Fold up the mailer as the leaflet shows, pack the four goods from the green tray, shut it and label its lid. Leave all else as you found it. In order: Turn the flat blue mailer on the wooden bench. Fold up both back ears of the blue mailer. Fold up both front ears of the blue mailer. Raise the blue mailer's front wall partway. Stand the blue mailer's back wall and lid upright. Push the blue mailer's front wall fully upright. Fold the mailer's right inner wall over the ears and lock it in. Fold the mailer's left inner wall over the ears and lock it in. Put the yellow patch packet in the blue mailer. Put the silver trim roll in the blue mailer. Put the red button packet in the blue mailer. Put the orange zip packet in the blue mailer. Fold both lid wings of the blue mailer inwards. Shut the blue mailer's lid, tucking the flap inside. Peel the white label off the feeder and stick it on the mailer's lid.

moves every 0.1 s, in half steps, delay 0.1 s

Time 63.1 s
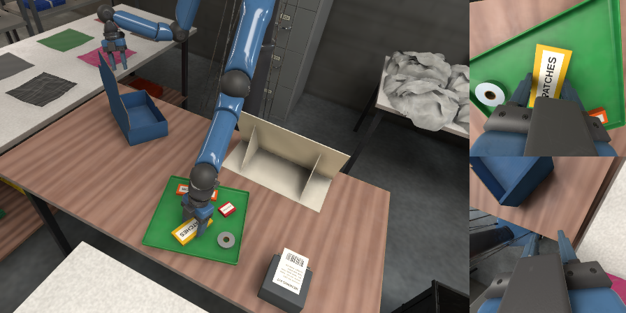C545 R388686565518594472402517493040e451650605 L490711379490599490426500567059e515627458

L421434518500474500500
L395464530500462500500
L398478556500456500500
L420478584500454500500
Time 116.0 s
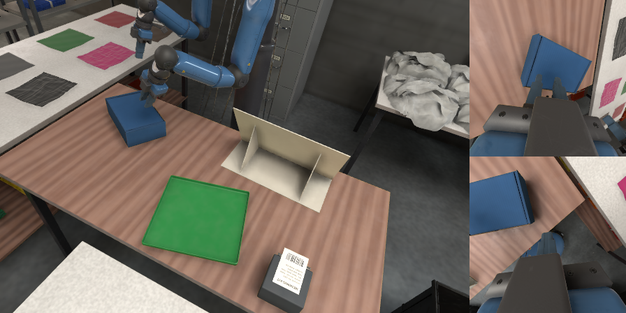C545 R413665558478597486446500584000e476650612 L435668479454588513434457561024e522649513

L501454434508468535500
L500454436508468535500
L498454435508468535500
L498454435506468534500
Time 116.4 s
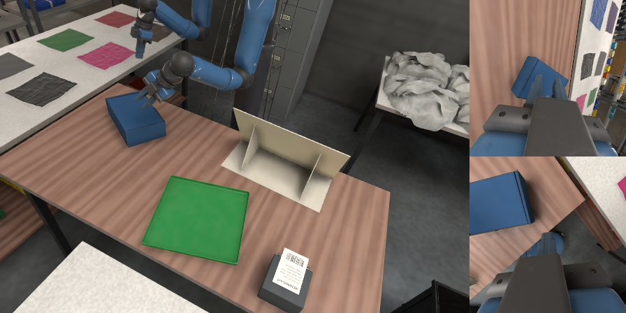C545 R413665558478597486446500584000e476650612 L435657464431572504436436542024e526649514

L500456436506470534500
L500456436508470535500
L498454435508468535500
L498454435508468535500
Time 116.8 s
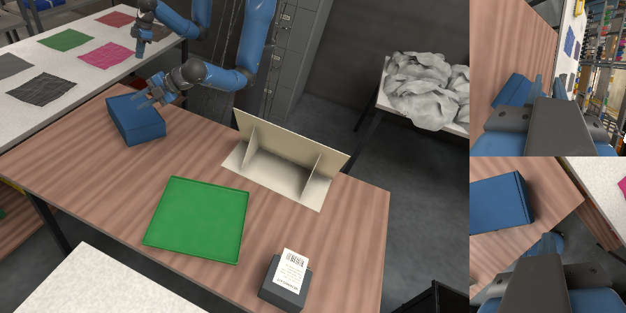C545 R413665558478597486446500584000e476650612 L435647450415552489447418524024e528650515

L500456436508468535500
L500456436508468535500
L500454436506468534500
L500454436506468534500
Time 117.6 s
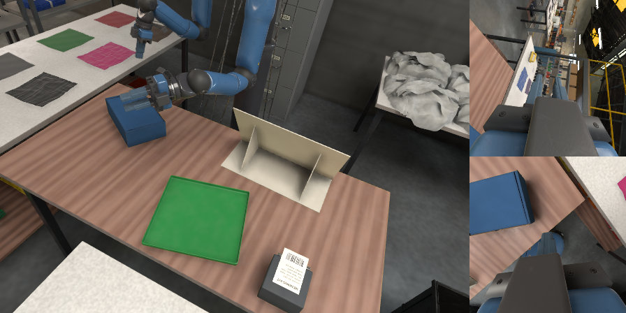C545 R413665558478597486446500584000e476650612 L435628421414509450491400497024e528649513

L499490488
hold
hold
hold
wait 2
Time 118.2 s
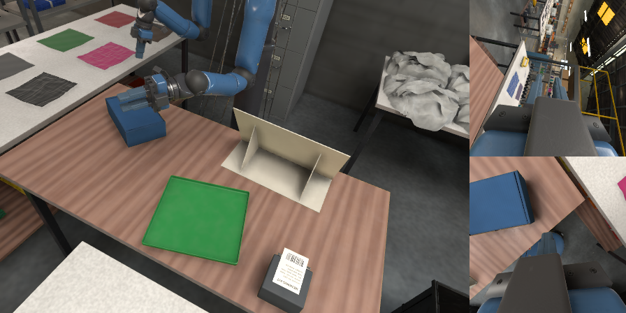C545 R413665558478597486446500584000e476650612 L435627420415507448494400497024e527649513

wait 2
B499501500
B498503500
B496507501
B493511501
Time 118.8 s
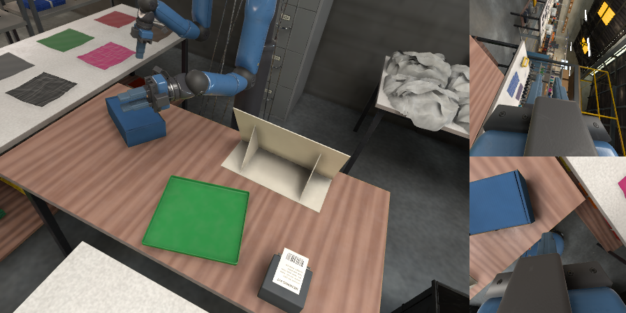C545 R414665558478597486446500584000e477650612 L436627419415507448494400497024e529649512

B490514501
B488518501
B486521502
B484524502
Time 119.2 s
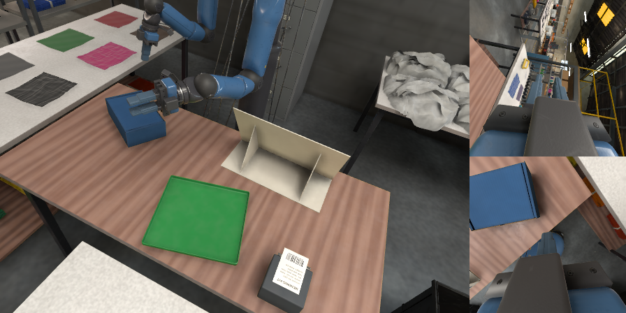C545 R423665553478597486445500584000e485650608 L445627415415507448494400497024e537649508

B481526503
B480529503
B478532503
B477535503
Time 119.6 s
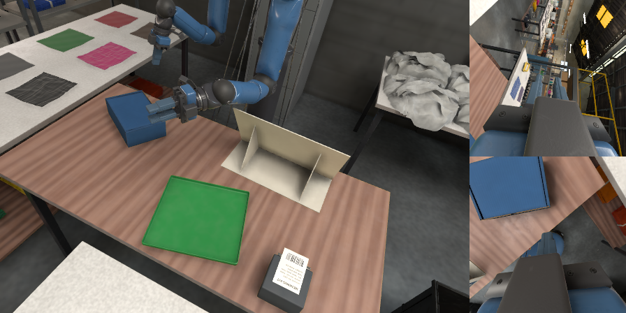C545 R437665546479597486444500583000e499650601 L461627408416507447494400497024e552649502

B475537503
B474539503
B473540504
B472541504
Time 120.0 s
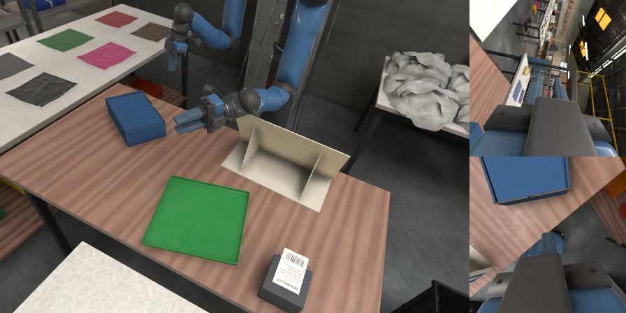C545 R456665537479597486444500583000e518650593 L482627399416507446494400496024e572649494

B472542504
B471543504
L500498500 B471543504
B470543504
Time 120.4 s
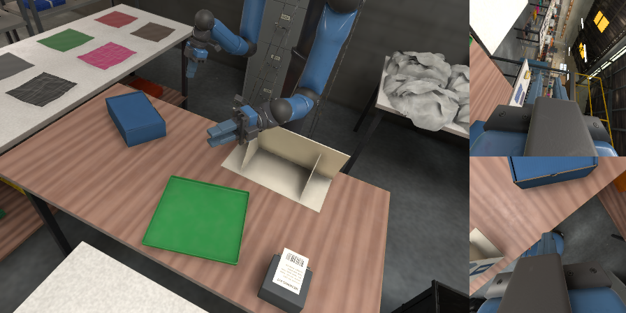C545 R478665527479597486443500582000e539650583 L505627389417507445494400496024e593649486

B471543504
B471543504
B472542503
B472540503
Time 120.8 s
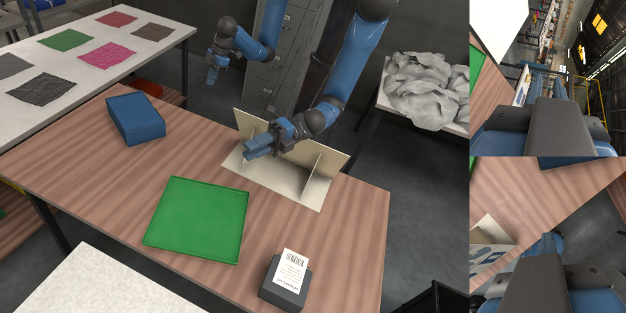C545 R499665517479597485442500581000e559650574 L528626380417507444494400496024e615649477

B473539504
B475538504
B476536503
B477533503
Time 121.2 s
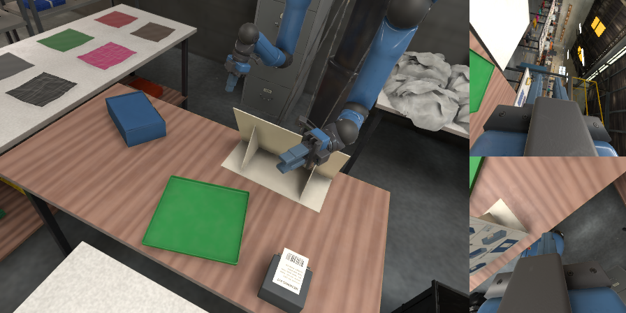C545 R518665508479597485441500581000e578650566 L549626372418507443494400496024e635649470

B479531503
B481528502
B483525502
B485522502
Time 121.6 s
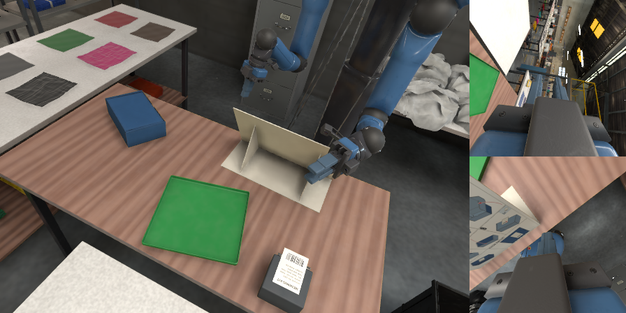C545 R533665502479597485440500580000e592650561 L564626366418507443494400496024e650649465

B487520502
B489516501
B492513501
B494509501
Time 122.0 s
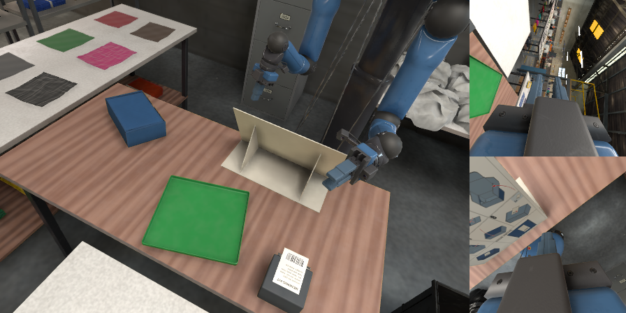C545 R542665499479597485440500580000e600650557 L573626362419507442494400496024e658649462

B496505501
hold
hold
hold
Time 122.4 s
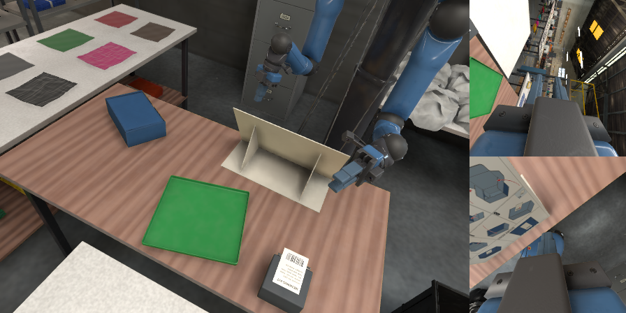C545 R543665498479597485440500580000e602650557 L575626362419507442494400496024e660649461

hold
hold
hold
hold
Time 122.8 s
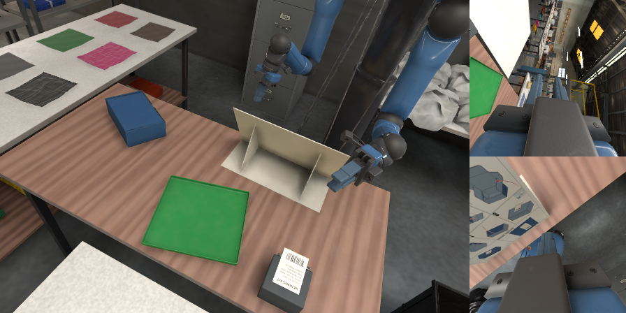C545 R543665498479597485440500580000e602650557 L575627362419507442494400496024e660649461

hold
hold
L499546502
L502594501
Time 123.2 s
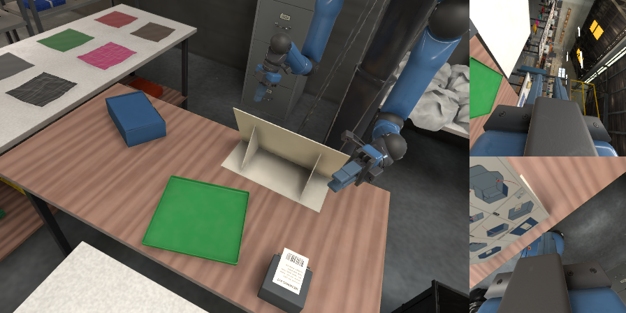C545 R543665498479597485440500580000e602650557 L575630362419507442494400496024e661649462

L502612501
L502612501
L501612503
L501610503
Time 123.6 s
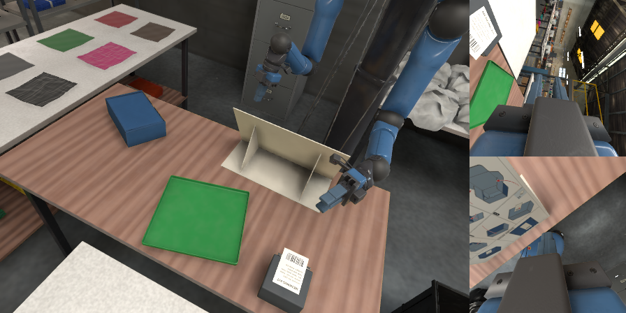C545 R543665498479597485440500580000e602650557 L575655362419507442494400496024e663650466

L501610503500502500500
L502608501
L502608501
L502602501
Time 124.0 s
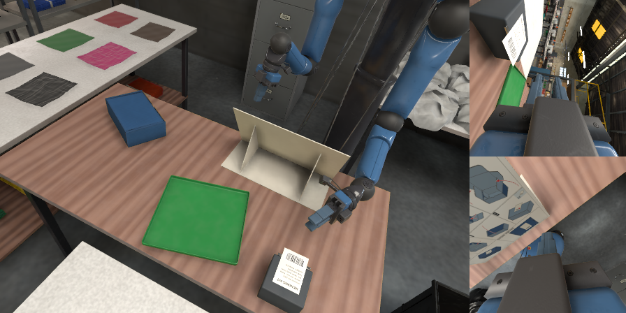C545 R543665498479597485440500580000e602650557 L575680363418507443495400496024e661649462

L500562500
L500520500
hold
hold
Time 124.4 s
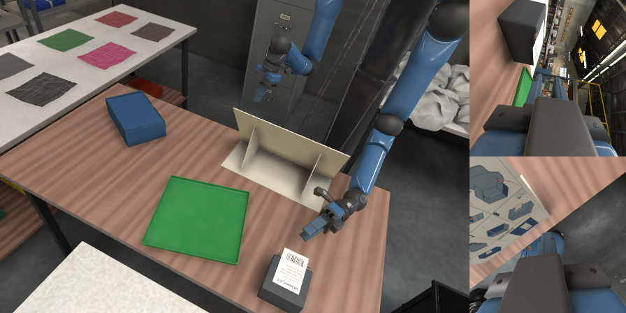C545 R543665498479597485440500580000e602650557 L575688363418507443495400496024e659649459

hold
L500500500
L496512494
L491534482
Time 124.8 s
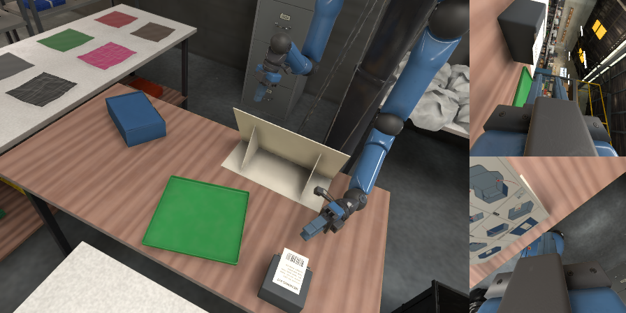C545 R543665498479597485440500580000e602650557 L575689362418507443494400496024e658649458

L485546471
L482542463
L480530459500500500489
L479514457
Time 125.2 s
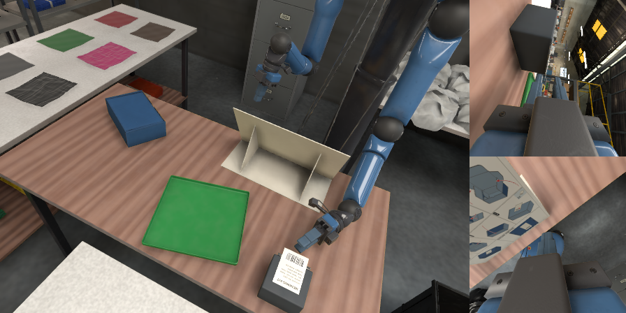C545 R543665498479597485440500580000e602650557 L571697355418506443495400497024e650645444

L485502466
L493498486
hold
hold
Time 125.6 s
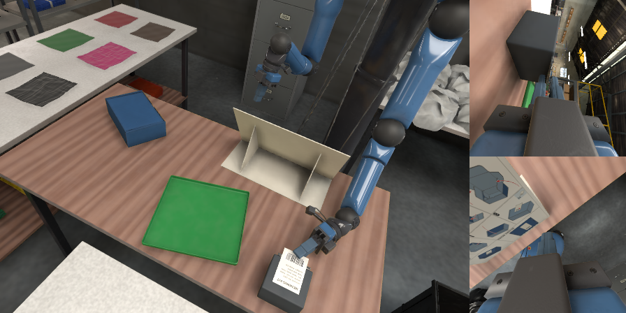C545 R543665498479597485440500580000e602650557 L569697350418506443495400496013e647642437

L500500500501500498487
hold
L500500500500500500500
hold
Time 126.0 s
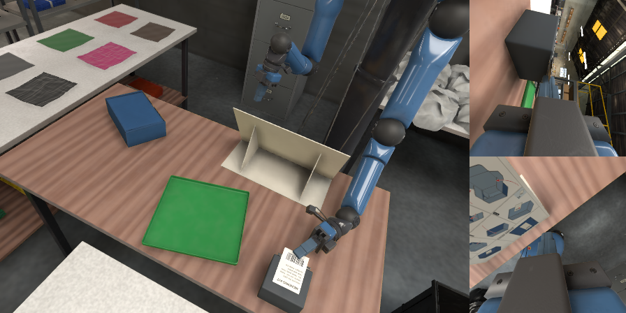C545 R543665498479597485440500580000e602650557 L569697350418506443495400496000e647642437

hold
hold
L504494506
L507480514
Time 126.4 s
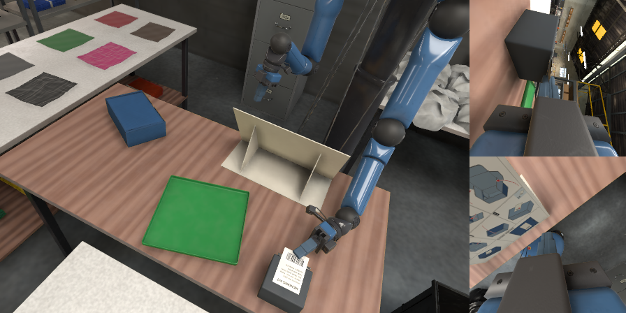C545 R543665498479597485440500580000e602650557 L569696351418506443495400496000e648643439

L513458528
L517438535
L517420535
L513402524
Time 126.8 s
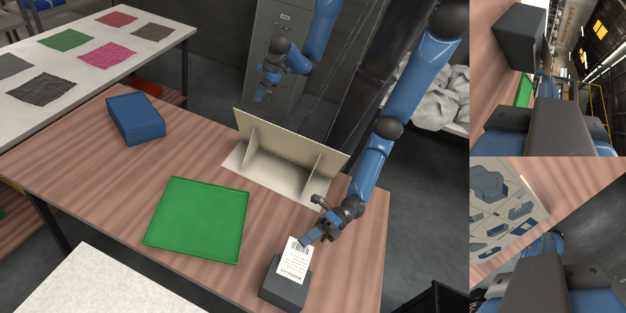C545 R543665498479597485440500580000e602650557 L572684357418507443494400496000e656648455

L508392515
L505390509
L503390508
L503388508
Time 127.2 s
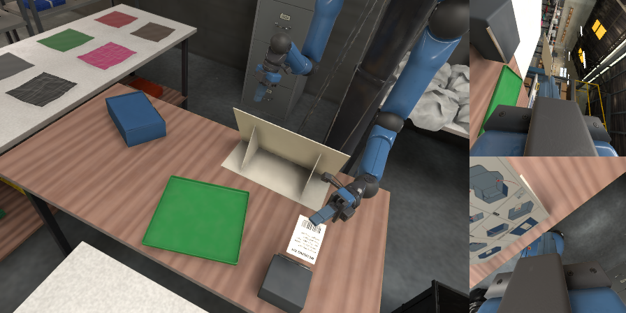C545 R543665498479597485440500580000e602650557 L574661360418507443494400496000e661649463

L503388508
L503390508
L503390508
L503390508
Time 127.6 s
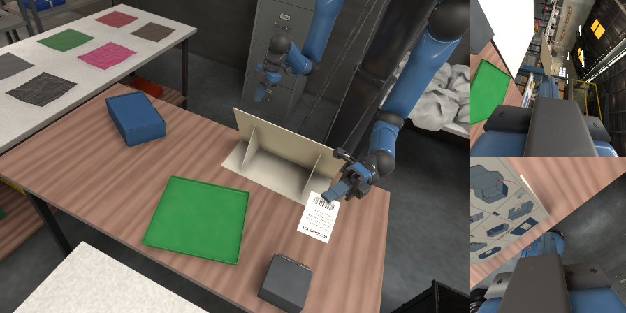C545 R543665498479597485440500580000e602650557 L575636362418507443494400496000e661650463

L502420505
L502466501
L500494500
hold
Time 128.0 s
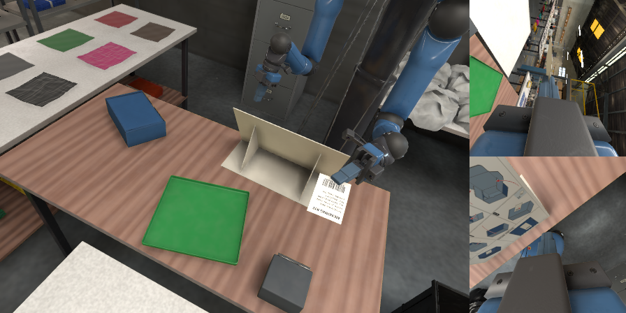C545 R543665498479597485440500580000e602650557 L575626363418507443494400496000e660649461

hold
B501498500
B503493500
B506487500
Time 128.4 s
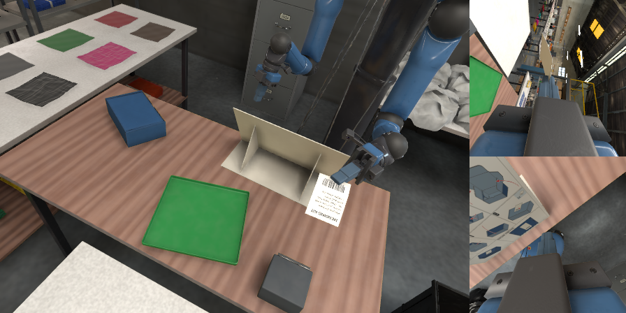C545 R542665498479597485440499580000e601650557 L574626363418507443495400496000e659649462

B509480500
B512473500
B515467500
B518462500
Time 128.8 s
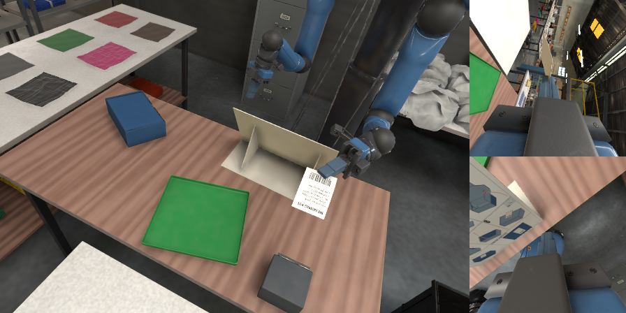C545 R531665505479597485440499580000e590650564 L564626369418507443494400496000e648649468

B520457501
B522452501
B524448500
B525444500
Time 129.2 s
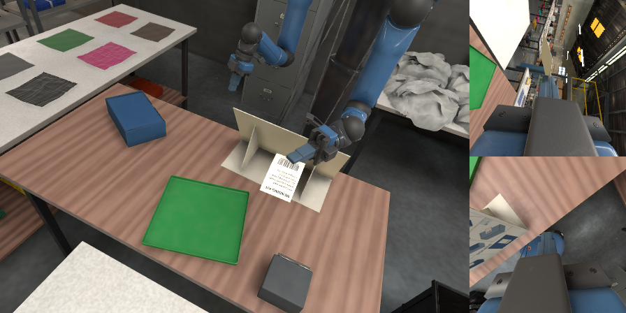C545 R511665516479597485440499580000e570650575 L544626380418507443494400496000e629649479

B526441500
B528439500
B529437500
B529436501
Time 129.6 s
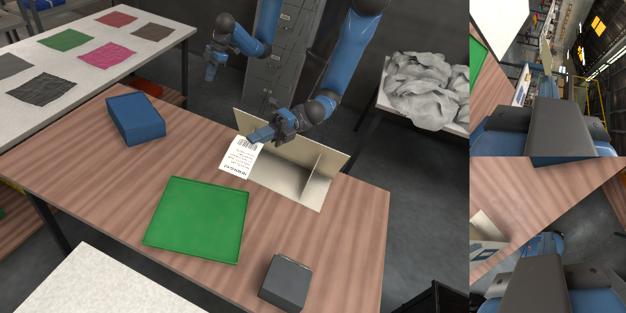C545 R485665531479597485440500580000e544650589 L518626395418507443494400496000e603649494

B529436501
B529436500
B529437500
B528438500
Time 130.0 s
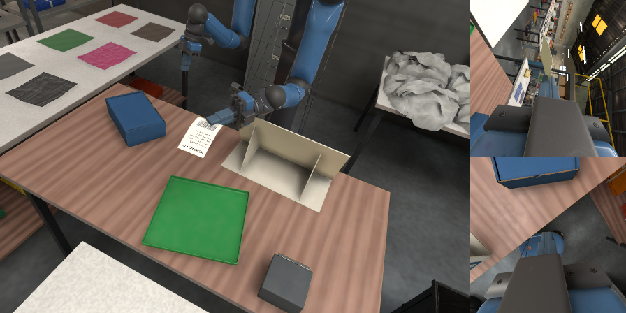C545 R458665546479597485439500580000e517650605 L491626410418507443494400496000e576649509

B527441500
B526444501
B524448501
B522451500
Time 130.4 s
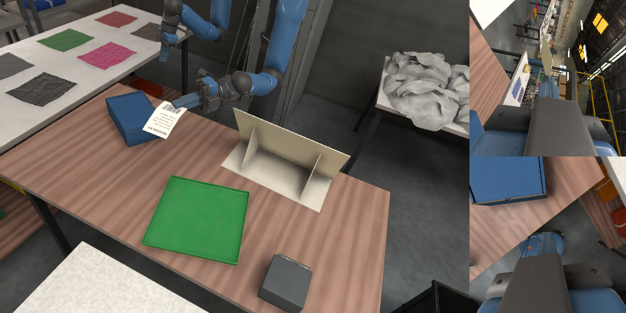C545 R434665559480597485439500579000e493650618 L466626424419507442494400496000e552649523

B520456500
B518461500
B515467500
B512473500
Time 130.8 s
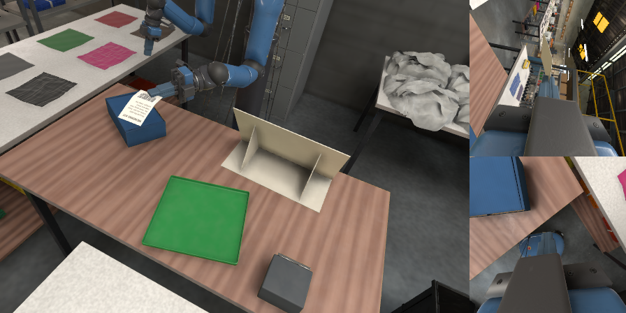C545 R417665569480597484439500579000e476650627 L449626434418507443494400496000e535649532

B509479500
B506486500
B504492500
hold
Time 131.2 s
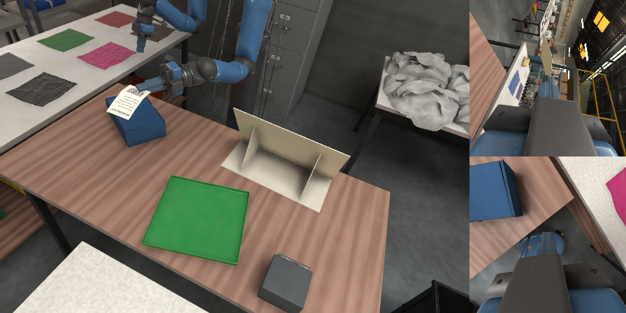C545 R410665573480597484439500579000e469650631 L443626437419507442494400496000e528649536

hold
hold
hold
hold
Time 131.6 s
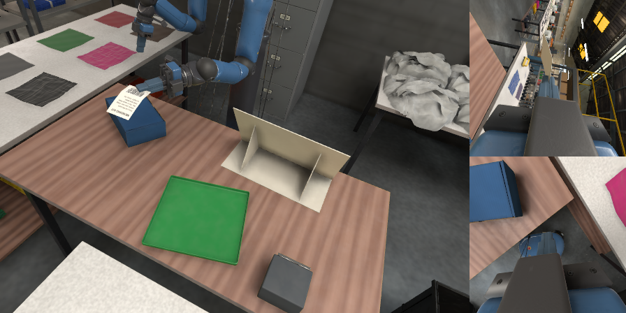C545 R411665572479597485439500579000e469650631 L444626437418507443494400496000e528649536

hold
R502514463501500498500 L486530542501508498500
R507530426502502496500 L476562584504518497500
R508534413504502495500 L471572599504522497500
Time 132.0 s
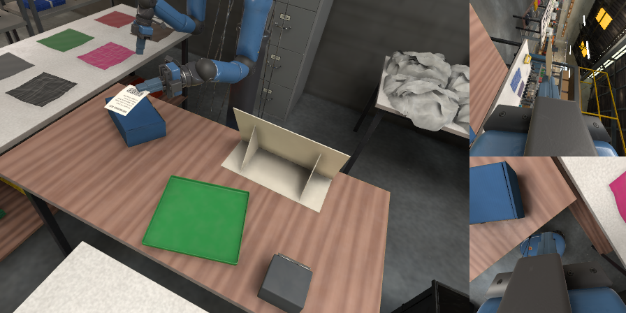C545 R411668564481597486440500580000e466650628 L440632446415509448493400495000e531650542

R508532413503502495500 L471570599503520499500
R506532412503502495500 L471572599503520499500
R503530410503502495500 L471572599504522497500
R498524411503502495500 L471572597504522497500
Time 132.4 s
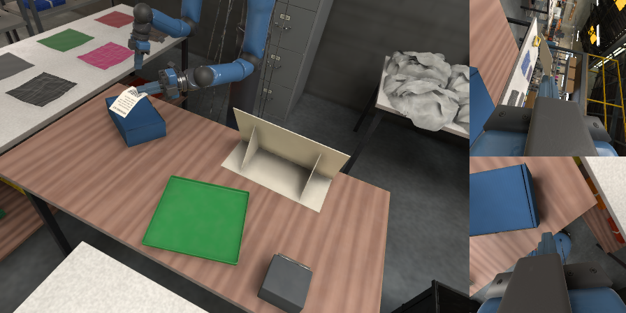C545 R413675545484598489441499581000e460648615 L434648468408511462491401494000e539649551

R495520409503502495500 L471572597504522497500
R490516409503504495500 L471572597504522497500
R488510408 L471570597504522497500
R484506408502502496500 L473570598504522497500
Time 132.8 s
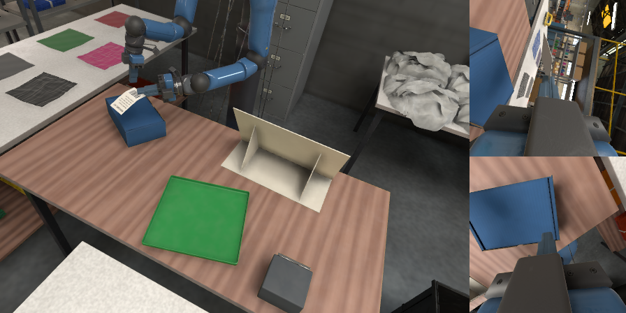C545 R411679525487599492443499582000e453642599 L427664489404514477488401494000e544648554

R481504409503502495500 L472570600504520497500
R479504410503502495500 L471572599504520497500
R481502415502502496500 L472566591502520496500
R487500447 L484540557501514498500
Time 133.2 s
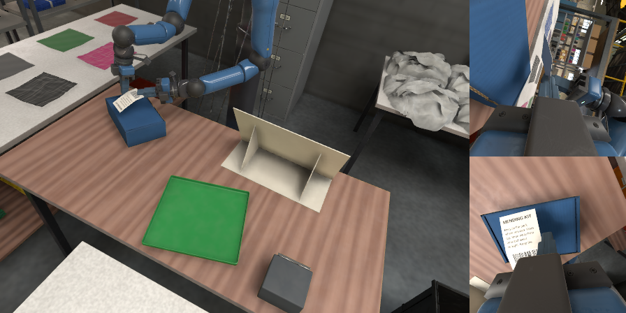C545 R406681507490599496445498583000e446631581 L421680508402516489484401493000e547648552

R503494470
hold
R501498503498500499500
hold
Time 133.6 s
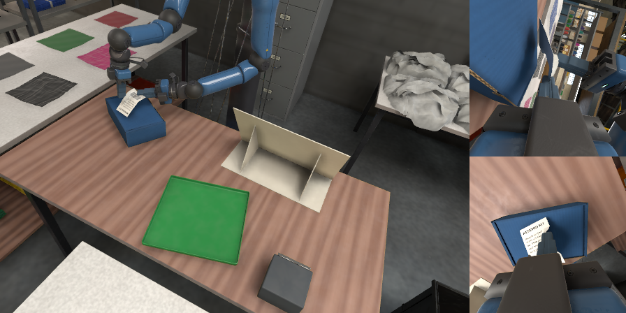C545 R407680503491599495444499583000e445629579 L420681513401516494484401494000e546649551

L498500499
hold
R499500497
R499500497
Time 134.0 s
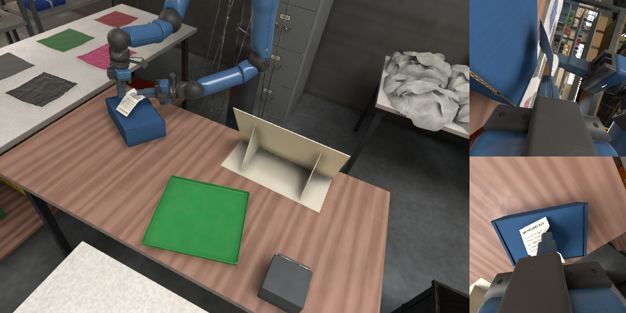C545 R406681503491599495444500583000e445629579 L420681512401516494484401494000e546649551

hold
hold
R492486507
R487474514
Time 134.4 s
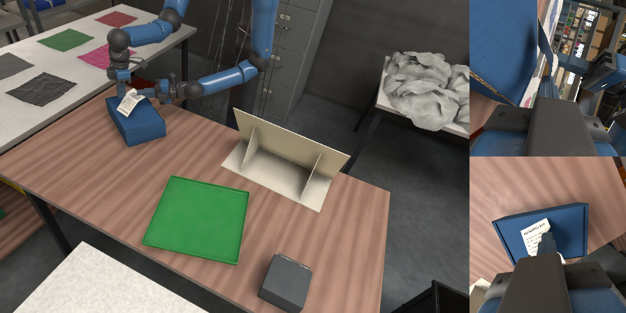C545 R406679504491599495444500583000e445629579 L420681512401516494484401494000e546649551

R486470515
R487474514
R491482509
hold
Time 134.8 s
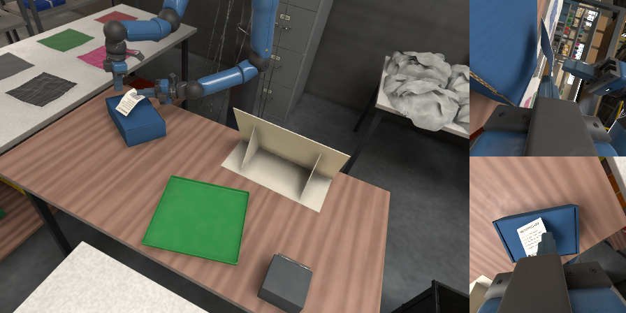C545 R403674506491599494444500583000e443629580 L420681513401516494484401494000e546649551

hold
hold
hold
hold
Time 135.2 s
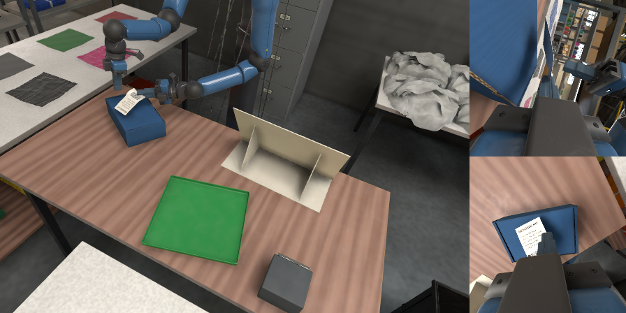C545 R403674506491599495444500583000e443629580 L420681512401516494484401494000e546649551

hold
R502498501
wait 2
R500500500
L502500501500502500500
L502502505500510500500
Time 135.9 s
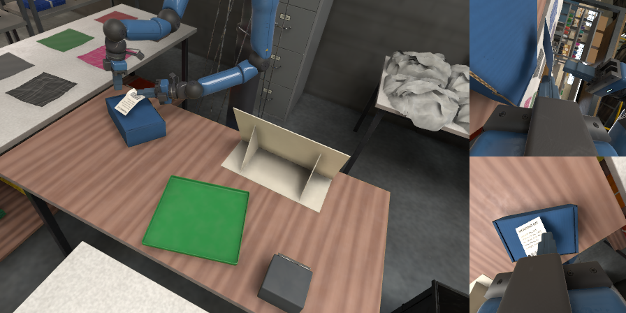C545 R403674506491599495444500583000e444630580 L420681513401516495484401494000e546649551

L504506511500520500500
L506508512500524500500
L506506512500524500500
L506506512500526500500
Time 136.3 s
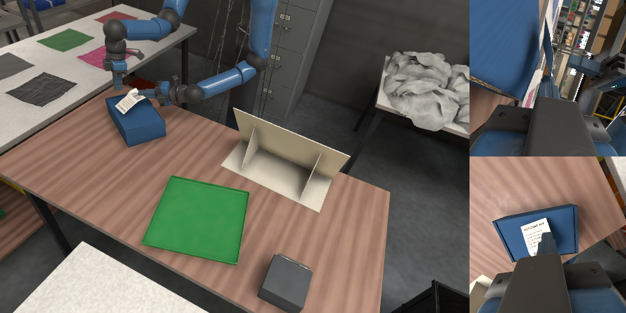C545 R403674506491599495444500583000e444630580 L421683515402516511483401496000e543649551

L504506511500524500500
L503504508500514500500
hold
hold
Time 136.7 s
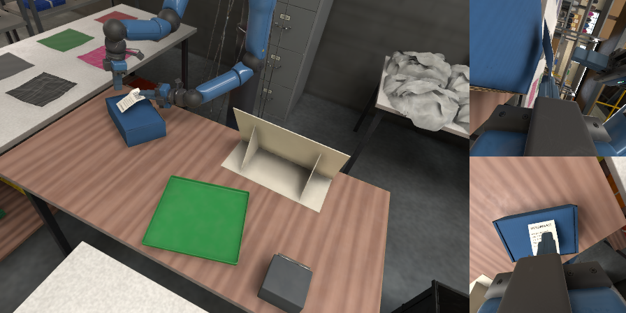C545 R403674506491599495444500583000e444630580 L422683516404516522483401498000e539649549

hold
R505512498502500496500 L500510500
R510526494503500493500 L499520502
R510532489503500493500 L503528504
R511532490503500493500 L508536506
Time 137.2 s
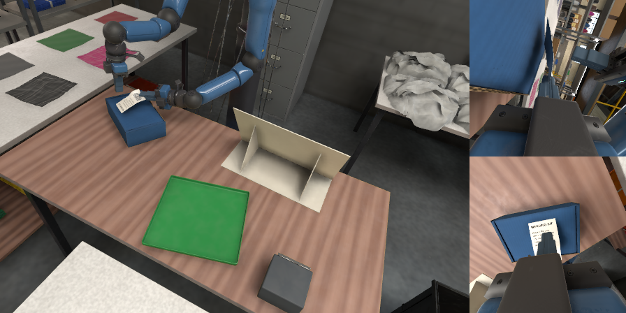C545 R404678505494600496444500583000e443628578 L422686517404516522483401498000e539649548

R512532493506500492500 L509536504
R510534494505500494500 L507528503
R506552496502500496500 L504516502
R503568499
